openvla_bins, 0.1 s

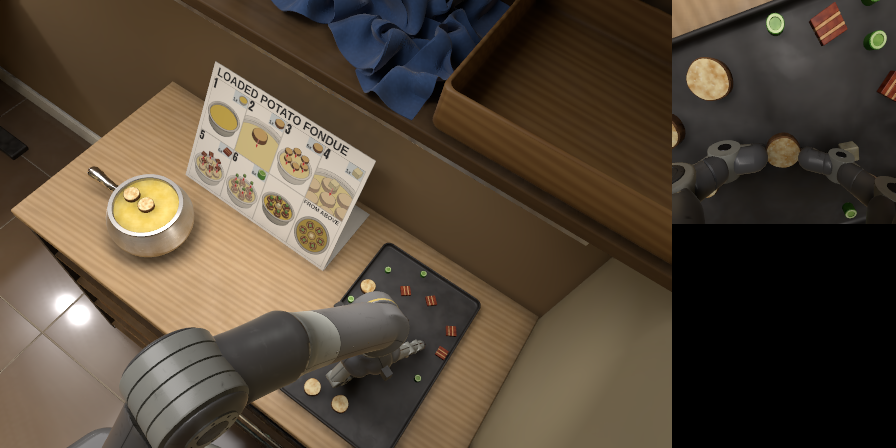R 56 292 1119, -4 47 88, 84 -46 28, 27, tips 0 -27 158, 30 124 158, 0 23 160, -30 124 158. Base. Camera 1923, 8 -49 -87

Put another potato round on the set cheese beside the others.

128 127 127 128 128 128 20 128 130 128 128 127 129 128 127 128 128 127 129 128 128 128
